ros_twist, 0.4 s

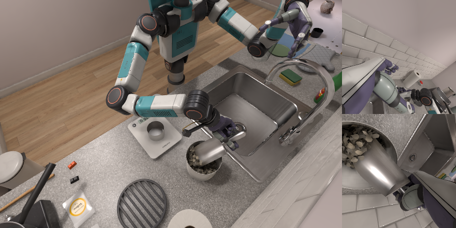R 629 -250 1053, 93 9 -37, -34 60 -72, 0, tips 16 51 117, 24 54 121, 5 42 117, -8 29 64, -17 31 56. L 522 -31 1328, -14 -93 -33, -99 11 10, 93, tips 15 10 122, 21 -103 119, 4 -105 123, -13 -106 119, -28 -102 98. Camera 715 -579 1637, -47 34 -81, 62 78 -3

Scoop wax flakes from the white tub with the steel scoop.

right_twist: {linear: {x: 0.011, y: 0.036, z: -0.015}, angular: {x: -0.52, y: 0.12, z: -0.04}}
right_gripper: {position: 0.000}
right_thumb: {thumb_x: 0.000, thumb_y: 0.000, thumb_z: 0.000}
right_index: {index_x: 0.000, index_y: 0.000, index_z: 0.000}
right_middle: {middle_x: 0.000, middle_y: 0.002, middle_z: 0.002}
right_ring: {ring_x: 0.000, ring_y: 0.000, ring_z: 0.000}
right_little: {little_x: 0.000, little_y: 0.000, little_z: 0.000}
left_twist: {linear: {x: 0.000, y: 0.000, z: 0.000}, angular: {x: 0.00, y: 0.00, z: 0.00}}
left_gripper: {position: 0.093}
left_thumb: {thumb_x: 0.000, thumb_y: 0.000, thumb_z: 0.000}
left_index: {index_x: 0.000, index_y: 0.000, index_z: 0.000}
left_middle: {middle_x: 0.000, middle_y: 0.000, middle_z: 0.000}
left_ring: {ring_x: 0.000, ring_y: 0.000, ring_z: 0.000}
left_little: {little_x: 0.000, little_y: 0.000, little_z: 0.000}
